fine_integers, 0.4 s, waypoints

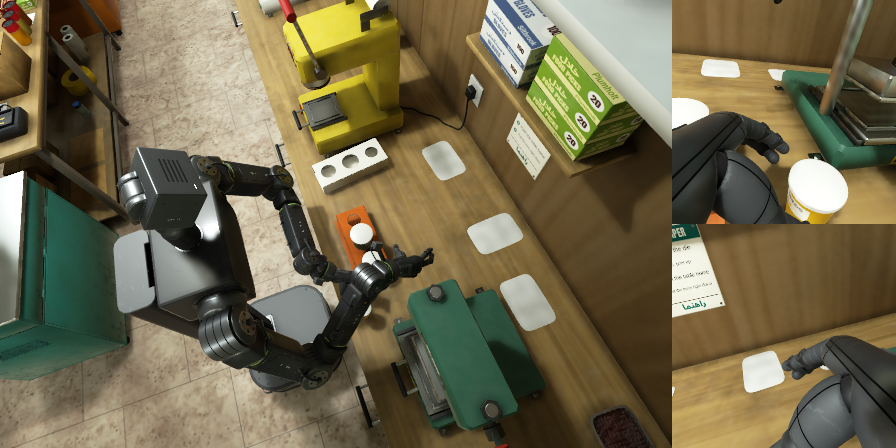R 558 -101 222, 40 65 -65, 85 -53 0, 81, tips 13 -10 103, 20 88 105, 5 89 106, -8 34 55, -18 33 50. L 367 -143 84, 6 -77 -64, -100 -7 0, 67, tips 13 0 105, 20 -79 106, 5 -78 105, -8 -34 56, -18 -33 49. Base. Camera 340 -456 1257, 3 45 -89, 94 -32 -12
55811,-10097,22192,-22112,-12290,-10249,8060,1317,-1009,10321,1977,8817,10464,530,8939,10552,-799,3400,5529,-1763,3311,4972,36717,-14274,8397,17703,-16429,8292,6651,1274,48,10473,1951,-7917,10564,534,-7810,10545,-835,-3382,5566,-1823,-3330,4949,0,0,0

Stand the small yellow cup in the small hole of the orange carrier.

55820,-10140,22185,-22106,-12288,-10249,8060,1306,-1004,10386,1978,8901,10453,524,8889,10541,-803,3408,5496,-1744,3312,4974,36801,-16767,6907,17706,-16428,8282,6283,1274,-402,10474,1955,-7803,10564,532,-7510,10537,-847,-3451,5532,-1806,-3330,4951,-15,-16,-1
